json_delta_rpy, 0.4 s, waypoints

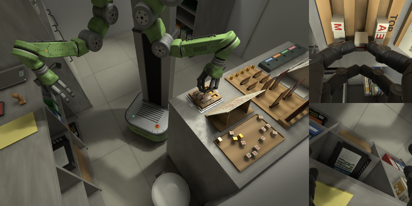R 503 -252 119, 0 0 -100, 0 100 0, 126, tips 18 -74 147, 18 74 147, -18 74 147, -18 -74 147. L 141 417 92, 35 -12 -93, 50 86 8, 13, tips 18 15 146, 18 -14 146, -18 -7 143, -18 6 143. Base. Camera 750 458 736, -52 -30 -80, -45 89 -4

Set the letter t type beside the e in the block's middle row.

{"right": {"position": {"x": 0.0, "y": 0.2, "z": 0.1}, "rotation": {"roll": 0.0, "pitch": -0.1, "yaw": 0.0}}, "left": {"position": {"x": -0.5, "y": -4.0, "z": -3.1}, "rotation": {"roll": 1.5, "pitch": -0.3, "yaw": -3.0}, "grip": 0.00, "thumb": {"thumb_x": 0.0, "thumb_y": -10.1, "thumb_z": -4.1}, "index": {"index_x": 0.0, "index_y": 13.8, "index_z": -5.9}, "middle": {"middle_x": 0.0, "middle_y": 4.9, "middle_z": -2.2}, "ring": {"ring_x": 0.0, "ring_y": -5.0, "ring_z": -2.1}}, "base": {"forward": 0.1, "left": 0.0, "turn_left": 0.0}}
